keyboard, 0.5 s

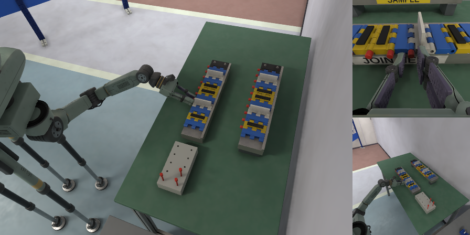R -23 993 814, 85 41 -34, -38 2 -93, 22. Base. Camera 1035, -8 81 58, 100 9 0

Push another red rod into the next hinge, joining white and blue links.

> a11 r5 w3
